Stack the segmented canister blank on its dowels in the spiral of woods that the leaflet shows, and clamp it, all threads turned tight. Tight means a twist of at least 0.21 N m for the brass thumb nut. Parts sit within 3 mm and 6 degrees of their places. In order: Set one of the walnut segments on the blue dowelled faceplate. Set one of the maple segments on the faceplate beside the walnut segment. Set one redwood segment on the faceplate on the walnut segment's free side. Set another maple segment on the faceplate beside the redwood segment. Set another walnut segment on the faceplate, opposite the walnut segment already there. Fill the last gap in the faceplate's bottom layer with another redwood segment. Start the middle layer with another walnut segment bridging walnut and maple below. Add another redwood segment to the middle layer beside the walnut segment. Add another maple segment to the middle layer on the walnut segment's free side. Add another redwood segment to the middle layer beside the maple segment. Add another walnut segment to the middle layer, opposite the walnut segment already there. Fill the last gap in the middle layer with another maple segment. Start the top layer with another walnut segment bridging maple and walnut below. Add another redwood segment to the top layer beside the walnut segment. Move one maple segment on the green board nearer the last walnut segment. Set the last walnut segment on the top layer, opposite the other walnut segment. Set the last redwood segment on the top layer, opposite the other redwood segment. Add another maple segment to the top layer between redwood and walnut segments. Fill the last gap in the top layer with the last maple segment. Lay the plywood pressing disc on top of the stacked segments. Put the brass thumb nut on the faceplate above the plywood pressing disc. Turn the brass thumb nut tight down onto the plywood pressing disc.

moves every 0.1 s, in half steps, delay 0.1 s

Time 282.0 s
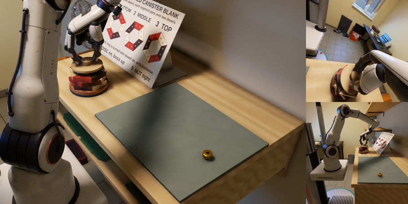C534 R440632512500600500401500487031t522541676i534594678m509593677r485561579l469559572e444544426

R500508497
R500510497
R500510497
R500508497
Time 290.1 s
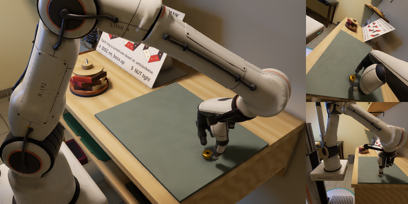C534 R542650417499600500462500593023t521535677i522597678m509562605r486557594l470555585e467542388

R498520501
R498512501
R499506498
hold
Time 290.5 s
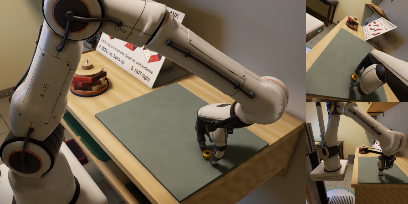C534 R542654417500600500462500593023t521535677i522597678m509562605r486557594l470555585e468542388

hold
Rt500504500i500498500
Rt500506500i500492500
Rt500506500i500490500
Rt500506500i500495500
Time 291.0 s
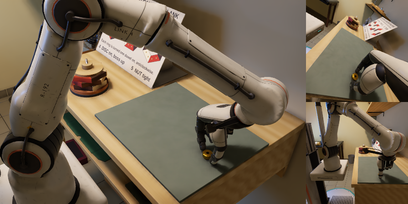C534 R542654417500600500462500593018t522539677i522594678m509562605r486557594l470555585e468542388

Rt500505500
Rt500502499i500497499l501500499
Rt500504498i501492498m500500498r500500498l501500498
Rt500507497i501489497m500499495r500500496l501500496
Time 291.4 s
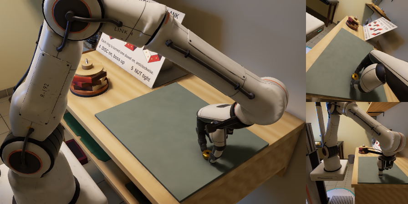C534 R542654417500600500462500593011t522543677i522589678m509562605r486557594l470555585e468542388

Rt500509497i501490497r500500496
Rm500500495r500500496l501501496
Rt501510498m500500495r500500496l501501496
Ri501492498r500500496
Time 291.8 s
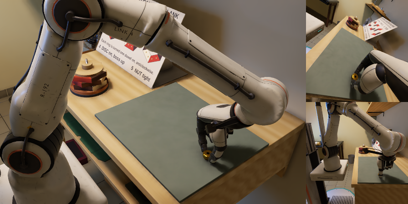C534 R542654417500600500462500593010t521543676i522587678m509562599r486557589l470556580e468542388

Rm500500496r500501496l500501497
R497494500m500500496r500501496l500501497
R496470501
R492444507500498500500t501509498m500500496r499501497l500501497
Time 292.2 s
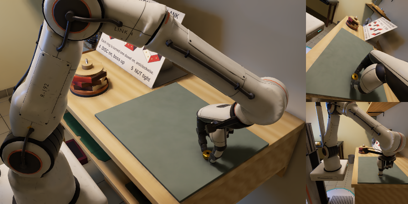C534 R542654417500600500462500593010t522543676i522587678m509562594r486557584l470557576e468542388

R474432525502490499500
R450438546500482500500m500501497r499502498l500501498
R431454560498478501500
R424470568500476503500m500502499r500502499l500501499
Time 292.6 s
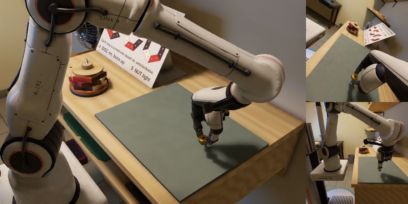C534 R534640424501600500454501589010t522543676i522587678m509562590r486559581l469559573e456538390

R421480571501474502500
R420482572501474502500r500502499
R420480572501474502500
R420480572503474503500
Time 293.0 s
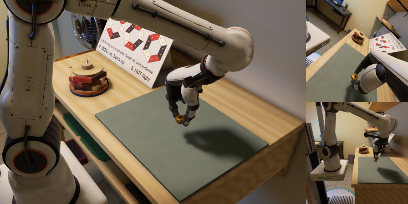C534 R520636437501600499440501580011t522543676i522588678m509564589r486560580l469560572e449537392

R420480570503474503500
R421480571501474504500
R421478571501474502500
R421480571501474502500
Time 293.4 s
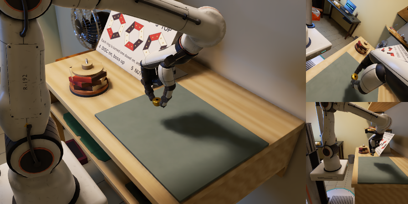C534 R501631455501600499424501565011t522543676i522588678m509564589r486561580l469560572e441535393

R421480571503474503500
R421480571503474503500
R421480571503474503500
R420480572503474503500
